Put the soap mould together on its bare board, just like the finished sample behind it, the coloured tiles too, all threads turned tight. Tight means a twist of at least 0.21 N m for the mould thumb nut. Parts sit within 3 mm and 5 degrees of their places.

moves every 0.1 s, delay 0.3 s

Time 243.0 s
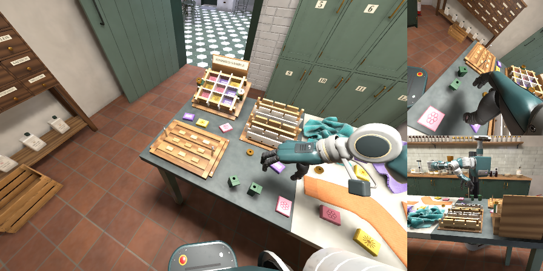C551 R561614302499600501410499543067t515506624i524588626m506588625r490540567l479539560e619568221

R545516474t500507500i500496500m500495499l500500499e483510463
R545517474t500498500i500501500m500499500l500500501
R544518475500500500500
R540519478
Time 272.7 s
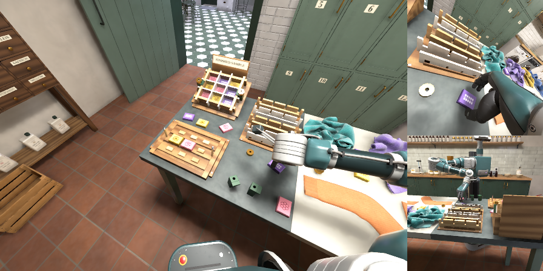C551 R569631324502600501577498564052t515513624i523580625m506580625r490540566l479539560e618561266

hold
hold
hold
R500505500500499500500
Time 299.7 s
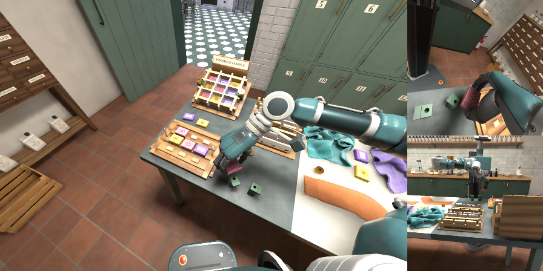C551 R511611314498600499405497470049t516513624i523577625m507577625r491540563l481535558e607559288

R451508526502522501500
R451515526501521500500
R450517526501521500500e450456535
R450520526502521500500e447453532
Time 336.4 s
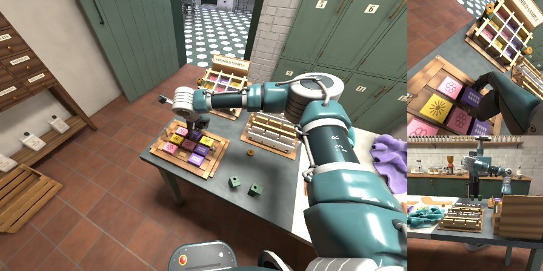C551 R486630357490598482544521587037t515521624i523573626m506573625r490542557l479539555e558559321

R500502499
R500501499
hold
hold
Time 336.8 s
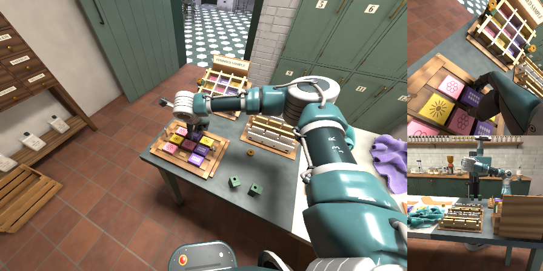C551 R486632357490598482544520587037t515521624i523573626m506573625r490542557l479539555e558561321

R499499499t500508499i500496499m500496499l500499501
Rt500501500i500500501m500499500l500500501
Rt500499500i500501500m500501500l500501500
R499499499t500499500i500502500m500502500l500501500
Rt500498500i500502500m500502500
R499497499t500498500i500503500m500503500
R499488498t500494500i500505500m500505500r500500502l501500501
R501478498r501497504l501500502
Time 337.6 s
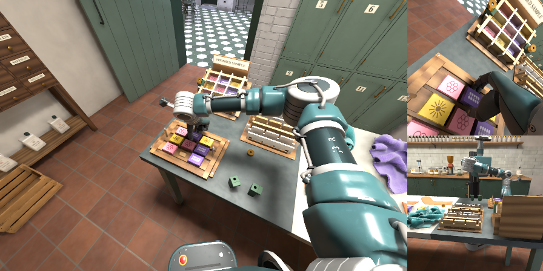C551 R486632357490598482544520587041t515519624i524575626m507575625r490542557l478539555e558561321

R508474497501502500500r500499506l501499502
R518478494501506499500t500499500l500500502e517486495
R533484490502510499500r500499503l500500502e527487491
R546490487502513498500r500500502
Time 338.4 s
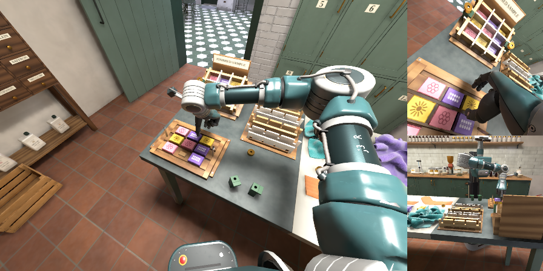C551 R501620354489598487557517580052t515513624i524580626m507580625r490540564l478539559e573553315

R556495483501516498500
R555496483501516498500
R555496484501516497500
R555497484501516497500
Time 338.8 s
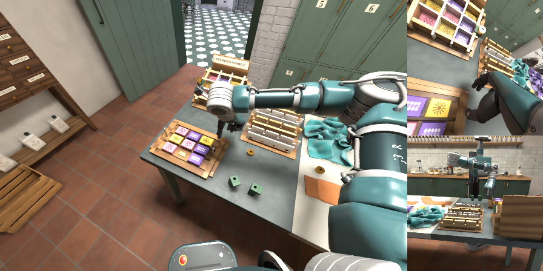C551 R524619348488599491575515565052t515513624i524580626m507580625r490540566l478539559e589552305

R555497484501517497500e533501464
R555497483500517498500e529501463
R555497484500516498500e526502462
R555499484500516497500e525506461
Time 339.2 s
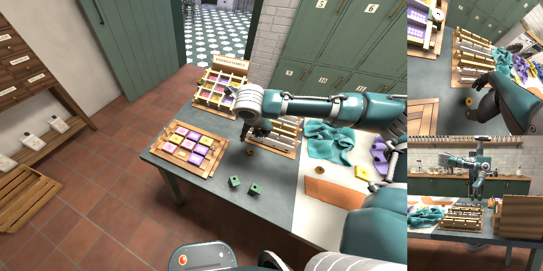C551 R549617341489599496589511544052t515513624i524580626m507580625r490540566l478539559e603554292

R555499484501517497500e521505461
R555500484500517497500
R555501484500516497500
R555502484500516497500
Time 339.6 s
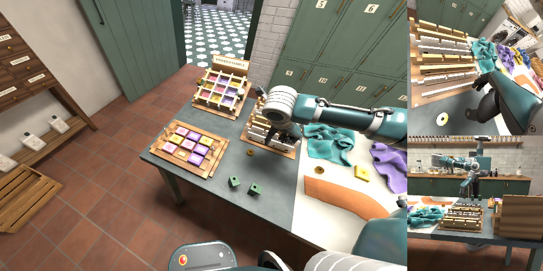C551 R569617336491600498596509525052t515513624i524580626m507580625r490540566l478539559e613555276

R554504484500516497500
R555504485500517497500
R555505485500517497500
R555505484500517497500
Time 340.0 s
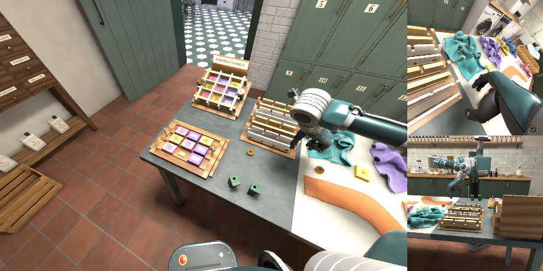C551 R592618331494600500600506502052t515513624i524580626m507580625r490540566l478539559e619557262

R554505484499516497500
R554506484499516498500
R554506485500516498500
R554507485500516497500
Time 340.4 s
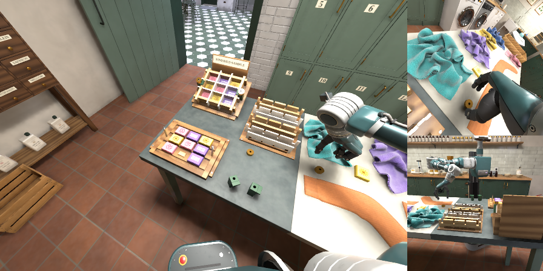C551 R618620324498600501597503476052t515513624i524580626m507580625r490540566l478539559e621559252

R549512486499514497500
R541517488499512497500
R528518492499509498500
R516515495500505498500
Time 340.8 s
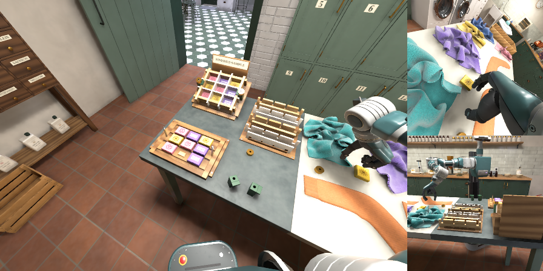C551 R640624319500600500590500456052t515513624i524580626m507580625r490540566l478539559e621559248

R506509497500502499500
R501504498
hold
R499500499
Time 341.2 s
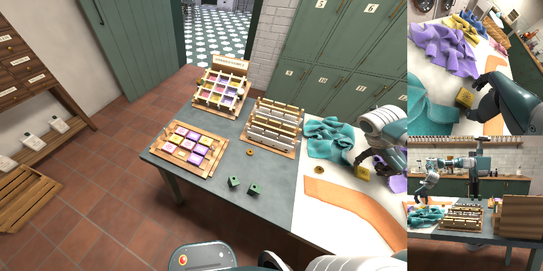C551 R649631316502600499585498448052t515513624i524580626m507580625r490540566l478539559e621560249

hold
hold
hold
hold
hold
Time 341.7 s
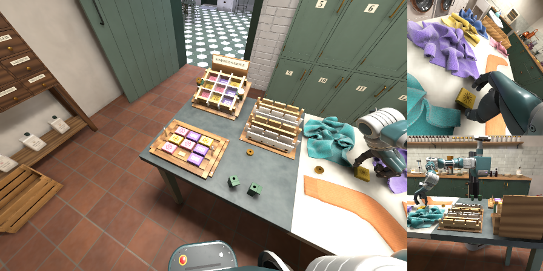C551 R649631317502600499585498448052t515513624i524580626m507580625r490540566l478539559e621560250

hold
R499498499
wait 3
R502505499
R504511499
R503515499
R501514499
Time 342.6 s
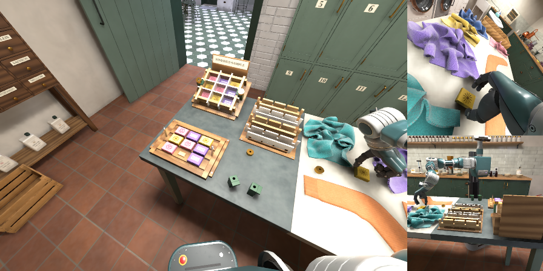C551 R649631317502600499585498448052t515513624i524580626m507580625r490540566l478539559e621560250

R500511499
R500507499
hold
hold
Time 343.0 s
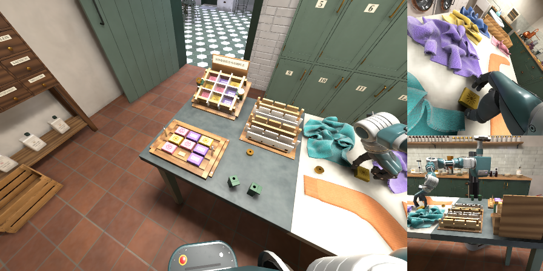C551 R650637317502600499585498448052t515513624i524580626m507580625r490540566l478539559e621560252

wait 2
R499500499t500505500i500495500m500495500
hold
Rt500505500i500495500m500495500
Rt500504500i500495500m500495500
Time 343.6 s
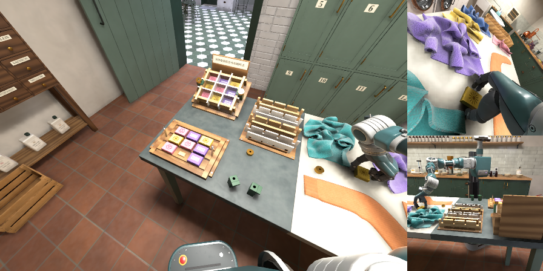C551 R650638317502600499585498448052t515513624i524580626m507580625r490540566l478539559e621560252

Rt500504500
Ri500497499m500498499
Rt501512498i499493498m500495498r500501498l500500499
Rt501520496i499490498m499491498r500500497l501500497
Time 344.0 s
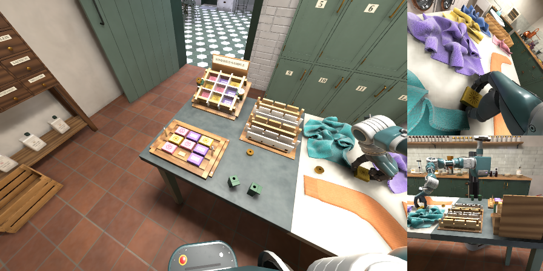C551 R650638317502600499585498448041t515518625i524574626m507574625r490540566l478539559e621560252

Rt502522495i499489498m499491498
Rr500500497l501501497
Rt502520496l502498500
hold
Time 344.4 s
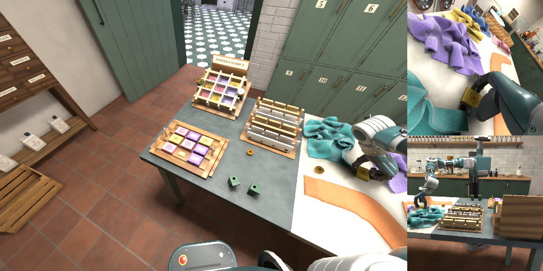C551 R650639317502600499585498448037t515520624i524572625m506572625r490540563l479539557e621560252

Rr500500499
Rl501499501
Rl501499501
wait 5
R497489499
R493477499500499499500
R482467501500496499500
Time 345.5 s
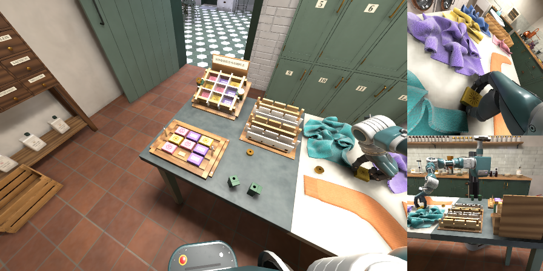C551 R650638317502600499585498448037t515520624i524572625m506572625r490540562l481536557e621560252

R469464502499492499500
R456468504499488498500
R449476505499487498500
R445484505499486498500
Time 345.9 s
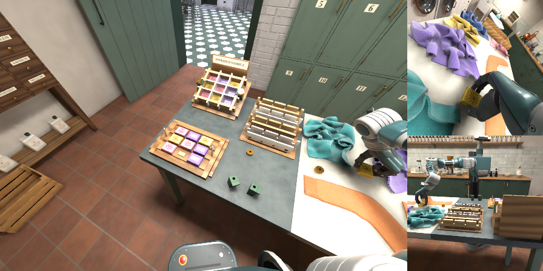C551 R644627317503600498588497453037t515520624i524572625m506572625r490540562l481536557e621559249

R443489506499485499500
R442491505499484499500
R442491505500484499500
R442492505500485498500
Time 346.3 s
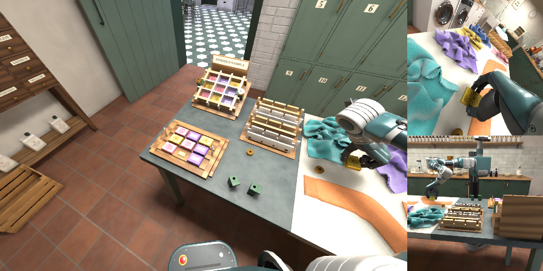C551 R620619320507600499596493473037t515520624i524572625m506572625r490540562l481536557e621559250

R442492505500485498500
R442493506499485499500
R442493505499485499500
R442493505500485499500
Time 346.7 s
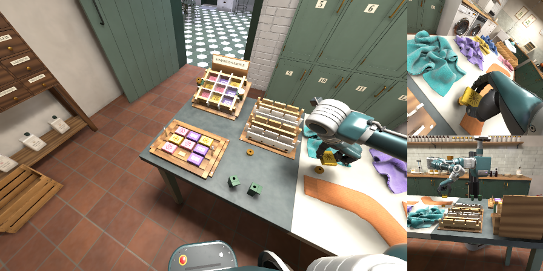C551 R600616322510600500599490492037t515520624i524572625m506572625r490540562l481536557e620559259

R442492505501485498500e480475545
R442494505500484498500e474476548
R443493505500484498500e470479547
R443494505500485499500e466483545
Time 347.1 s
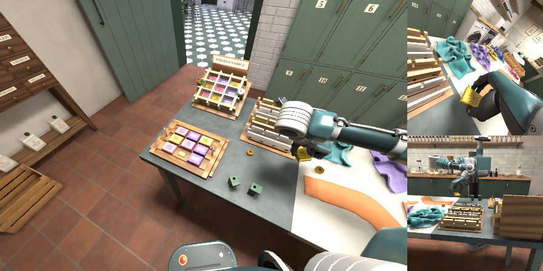C551 R573613324512599503598487516037t515520624i524572625m506572625r490540562l481536557e613554276

R442495505501485499500e459477545
R441495505501485499500e452469543
R441495504501484499500e447466538
R442495504500485499500e445471532
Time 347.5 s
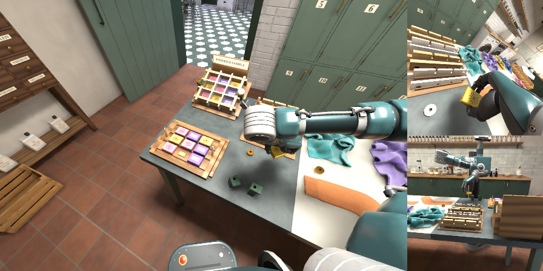C551 R553611326514599506593485534037t515520624i524572625m506572625r490540562l481536557e599545296

R443495505501485499500e446480527
R443496505501485499500e444479522
R443497505501484499500e445483518
R442498505501484499500e447491515
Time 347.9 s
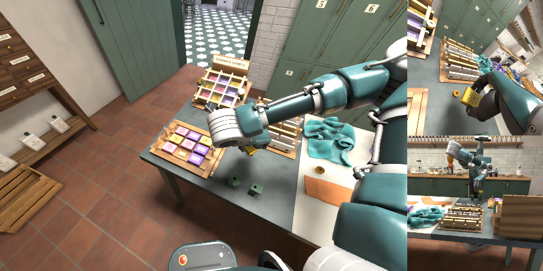C551 R530610328515598510583482553037t515520624i524572625m506572625r490540562l481536557e576533310

R442501505501484499500e451500513
R443504505502485499500e451503510
R444508504502485499500
R446516504502485500500
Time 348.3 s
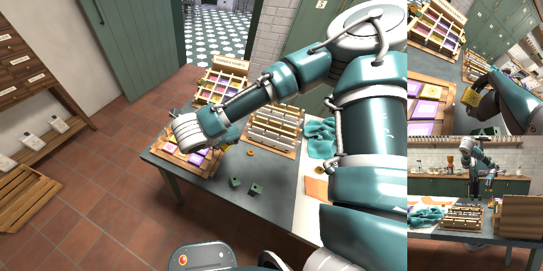C551 R507610330514598514569480570037t515520624i524572625m506572625r490540562l481536557e554529317

R450524504502486500500
R457529503502488500500e465529507
R463529502502490499500e469527505
R474525502501493500500e477520502
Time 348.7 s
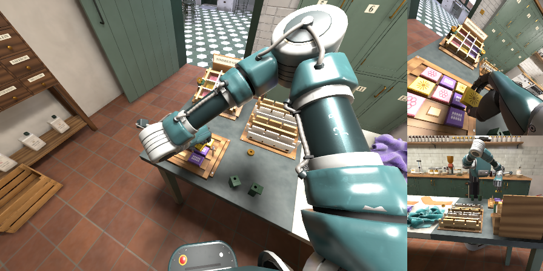C551 R483617333512597520551477583037t515520624i524572625m506572625r490540562l481536557e535534320

R485519501501496500500
R494511500
R498505499
hold
